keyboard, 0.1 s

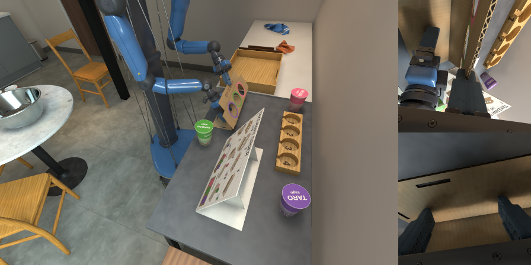R 120 771 881, 54 82 -21, 36 0 93, 94. L 131 614 971, 33 67 -66, 72 -63 -28, 2. Base. Camera 792, -4 72 69, 100 6 0

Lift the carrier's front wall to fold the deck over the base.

R> a16 r13 w1 L> a1 f2 w1 k1 l1 x2
